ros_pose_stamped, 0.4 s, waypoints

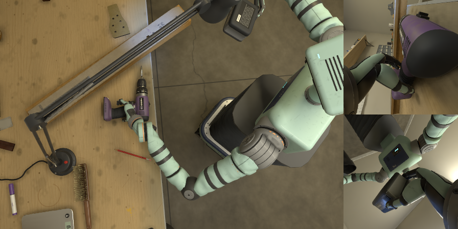R 376 -62 1309, -27 96 -3, -92 -26 -29, 72, tips 14 0 105, 19 86 105, 5 83 106. L 554 435 942, 50 37 -78, -77 61 -20, 63, tips 13 -1 105, 18 -77 106, 3 -78 105. Camera 271 436 1999, 10 -13 -99, -77 -64 1
right_pose: {position: {x: 0.3764, y: -0.0623, z: 1.3091}, orientation: {x: -0.629, y: 0.344, z: 0.486, w: 0.500}}
right_gripper: {position: 0.0719}
right_thumb: {thumb_x: 0.0145, thumb_y: -0.0002, thumb_z: 0.1052}
right_index: {index_x: 0.0186, index_y: 0.0860, index_z: 0.1049}
right_middle: {middle_x: 0.0046, middle_y: 0.0826, middle_z: 0.1060}
left_pose: {position: {x: 0.5544, y: 0.4347, z: 0.9416}, orientation: {x: -0.441, y: 0.835, z: 0.051, w: 0.326}}
left_gripper: {position: 0.0633}
left_thumb: {thumb_x: 0.0126, thumb_y: -0.0014, thumb_z: 0.1051}
left_index: {index_x: 0.0179, index_y: -0.0769, index_z: 0.1056}
left_middle: {middle_x: 0.0032, middle_y: -0.0778, middle_z: 0.1051}

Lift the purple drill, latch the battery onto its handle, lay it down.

right_pose: {position: {x: 0.3761, y: -0.0625, z: 1.3100}, orientation: {x: -0.627, y: 0.343, z: 0.488, w: 0.501}}
right_gripper: {position: 0.0566}
right_thumb: {thumb_x: 0.0140, thumb_y: 0.0478, thumb_z: 0.0972}
right_index: {index_x: 0.0170, index_y: 0.0472, index_z: 0.1057}
right_middle: {middle_x: 0.0033, middle_y: 0.0654, middle_z: 0.1048}
left_pose: {position: {x: 0.5648, y: 0.4437, z: 0.9220}, orientation: {x: -0.441, y: 0.834, z: 0.052, w: 0.327}}
left_gripper: {position: 0.0443}
left_thumb: {thumb_x: 0.0137, thumb_y: -0.0182, thumb_z: 0.1046}
left_index: {index_x: 0.0171, index_y: -0.0641, index_z: 0.1055}
left_middle: {middle_x: 0.0033, middle_y: -0.0690, middle_z: 0.1051}
